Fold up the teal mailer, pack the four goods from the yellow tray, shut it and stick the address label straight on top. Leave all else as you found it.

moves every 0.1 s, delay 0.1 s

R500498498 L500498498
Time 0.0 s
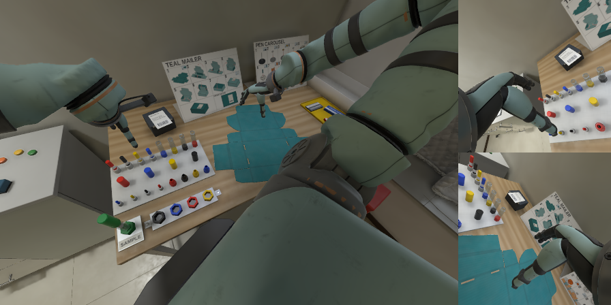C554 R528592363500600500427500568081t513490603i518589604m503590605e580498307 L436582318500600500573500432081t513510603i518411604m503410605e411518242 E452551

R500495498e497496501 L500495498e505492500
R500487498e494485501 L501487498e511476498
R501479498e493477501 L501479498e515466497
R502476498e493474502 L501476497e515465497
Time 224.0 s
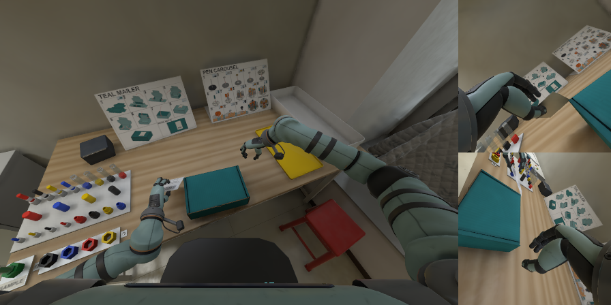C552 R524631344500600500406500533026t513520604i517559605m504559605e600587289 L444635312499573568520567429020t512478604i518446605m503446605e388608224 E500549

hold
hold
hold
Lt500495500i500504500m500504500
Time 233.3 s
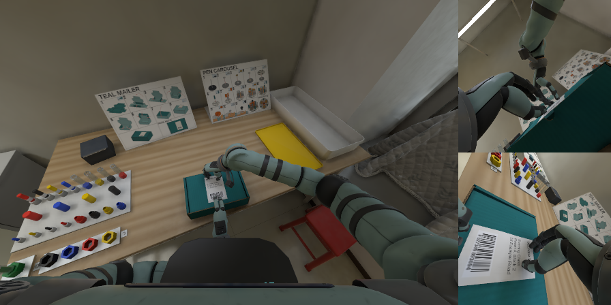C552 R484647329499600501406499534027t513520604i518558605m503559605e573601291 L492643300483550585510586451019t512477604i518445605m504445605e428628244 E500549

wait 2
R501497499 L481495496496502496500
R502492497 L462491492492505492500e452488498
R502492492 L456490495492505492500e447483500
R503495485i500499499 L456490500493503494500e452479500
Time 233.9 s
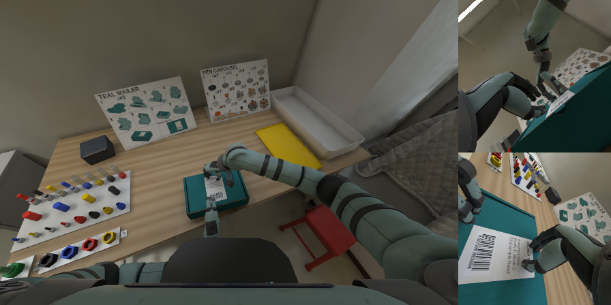C552 R485645328499600501406499534027t513520604i518560606m503558605e573600291 L484641298489557582513582445019t512477604i518445605m504445605e417625243 E500549

R505498478 L458491506494502496500e456476502
R507501476 L459491511494501497500e459473504
R506506484i500499500 L460491514494500498500e461471504
R502508494 L459490515494500498500e463467504
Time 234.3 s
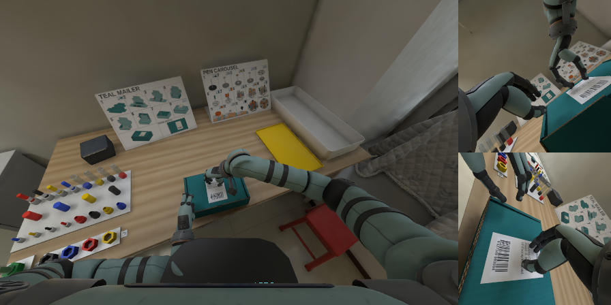C552 R487645320500600501406499535027t513520604i518559605m503558605e578603288 L465638300497566575517574435019t512477604i518445605m504445605e397614245 E500549

R500505499 L459491515494500498500e464463504
Rm500501500 L462491513495500498500e469462503
R501496499 L477494507497500499500
R502492496i500501501m500502501 L493497502
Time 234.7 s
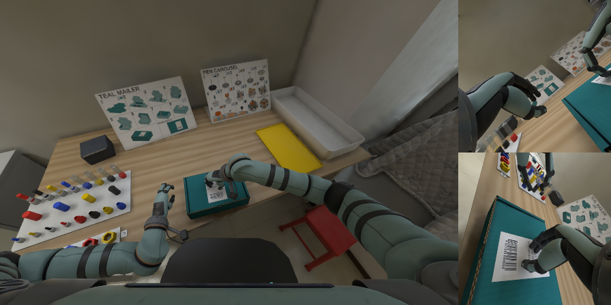C552 R487647319499600501406499534025t513520604i518558605m503557605e579604287 L447635307500573569519567429019t512477604i518445605m504445605e381598247 E500549

R506492481i500501500
R510496469e512510486
R507504477m500499500
R503509491
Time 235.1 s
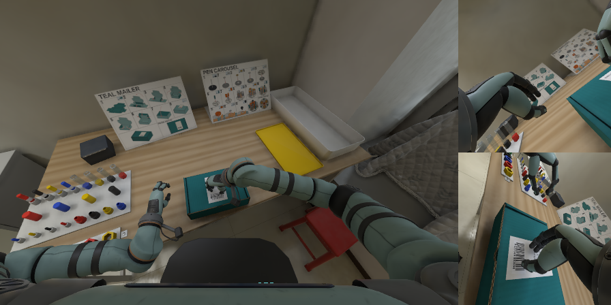C552 R489645311500600501406499535027t513520604i518559605m503559606e582606284 L445635308500573568519567428019t512477604i518445605m504445605e380596246 E500549

R501506498
R500502500
hold
hold
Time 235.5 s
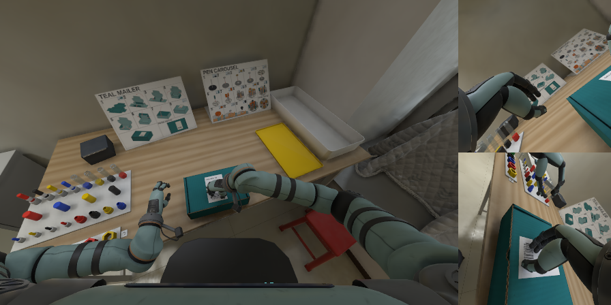C552 R490647309499600501406499534026t513520604i518558605m503558605e583607282 L445635308500573568519567428019t512477604i518445605m504445605e380596247 E500549

Rm500502501
Ri500501501
Rt499501500 L502498500
hold
Rm500502501
L501499499
Ri500502500
hold
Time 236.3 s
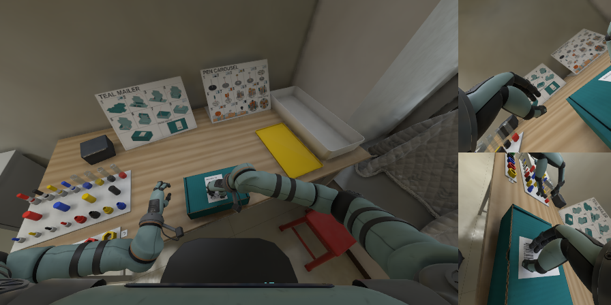C552 R490647309499600501406499534025t512521604i518558605m503558605e583607283 L446635308500573568519567428019t512477604i518445605m504445605e380596247 E500549

R501497500t500499500m500503501
R501489500
R500483500i500500501m500501500
R501481499i500499500m500499499
R509482507m500498499
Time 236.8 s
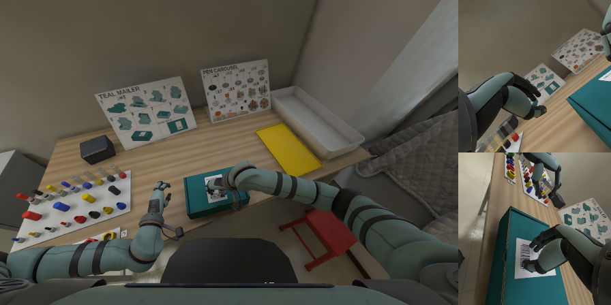C552 R490644309500600501406500535028t512520604i518560606m503560606e583606284 L446635308500573568519567428019t512477604i518445605m504445605e380596246 E500549

R524486521
R535489530
R538491533
R538491533
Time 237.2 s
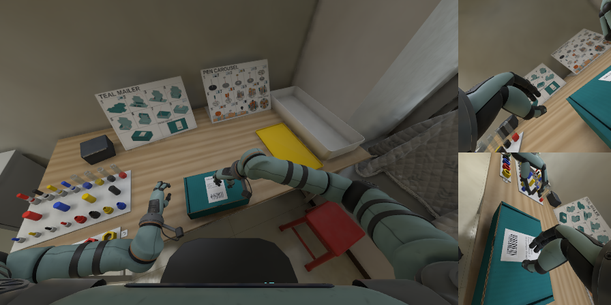C552 R499638317500600501406499534026t512520604i518558605m503559605e590599287 L446635308500573568519567428019t512477604i518445605m504445605e380596247 E500549

R537490532
R537490532e516486500
R537490533
R528492525
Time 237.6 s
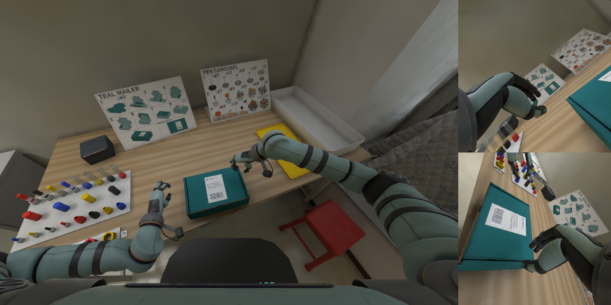C552 R515634332500600500406499534026t512520604i518558605m503559605e599591287 L446634308500573568519567428019t512477604i518445605m504445605e380596246 E500549

R513496511
hold
hold
hold
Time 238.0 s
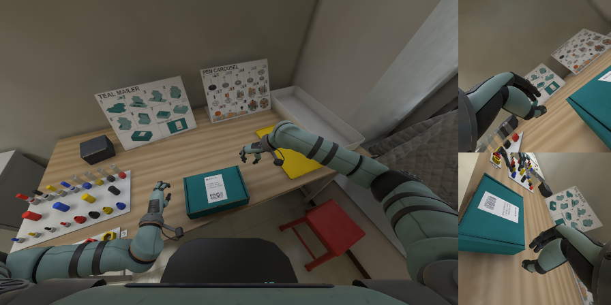C552 R523632339499600500406499534026t512520604i518558605m503559605e602588287 L445634308500573568519567428019t512477604i518445605m504445605e380596246 E500549

hold
hold
hold
hold
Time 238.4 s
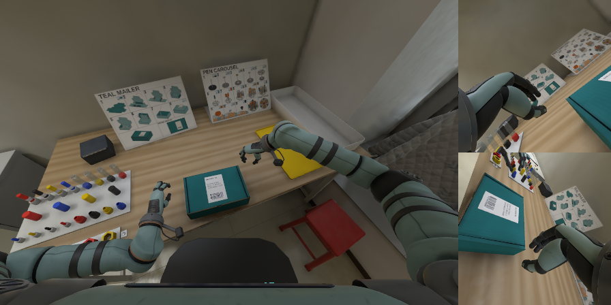C552 R523632339500600501406500534026t512520604i518558605m503559605e602588287 L446634308500573568519567428019t512477604i518445605m504445605e380596246 E500549

hold
hold
hold
hold
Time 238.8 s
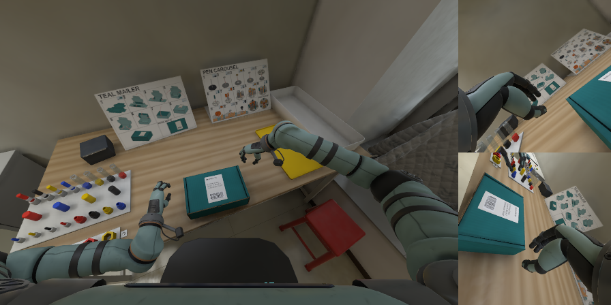C552 R523632339500600501406500534026t512520604i518558605m503559605e602588287 L446634308500573568519567428019t512477604i518445605m504445605e380596246 E500549

done
